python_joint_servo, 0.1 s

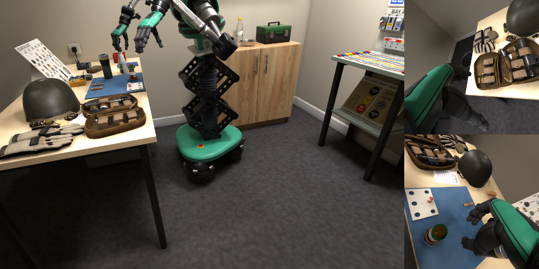R joints 129 39 -124 115 82 -37 41, 488 -32 956, 1 0 -100, 75 66 1, 33, tips 15 22 124, 23 70 125, 7 69 125, -10 40 66, -21 39 59. L joints -13 54 57 133 54 -105 33, 346 478 1032, 0 1 -100, -85 -53 -1, 96, tips 15 12 123, 21 -106 124, 4 -106 125, -12 -107 122, -28 -104 102. Torso joints 232. Base. Camera 388 1541 1207, -19 -84 -51, -97 25 -5
right.servo_j([2.248, 0.673, -2.157, 2.009, 1.423, -0.645, 0.717])
right.gripper.move(0.033)
right.move_thumb(0.015, 0.022, 0.124)
right.move_index(0.023, 0.070, 0.125)
right.move_middle(0.007, 0.069, 0.125)
right.move_ring(-0.010, 0.040, 0.066)
right.move_little(-0.021, 0.039, 0.059)
left.servo_j([-0.222, 0.943, 0.987, 2.329, 0.940, -1.837, 0.582])
left.gripper.move(0.096)
left.move_thumb(0.015, 0.012, 0.123)
left.move_index(0.021, -0.106, 0.124)
left.move_middle(0.004, -0.106, 0.125)
left.move_ring(-0.012, -0.107, 0.122)
left.move_little(-0.028, -0.104, 0.102)
torso.move(0.232)
base.move(0.000, 0.000, 0.000)

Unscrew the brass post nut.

right.servo_j([2.208, 0.595, -2.162, 2.093, 1.157, -0.721, 1.143])
right.move_thumb(0.015, 0.023, 0.125)
right.move_index(0.023, 0.070, 0.126)
right.move_middle(0.007, 0.071, 0.125)
right.move_little(-0.021, 0.039, 0.060)
left.servo_j([-0.222, 0.945, 0.984, 2.329, 0.940, -1.837, 0.585])
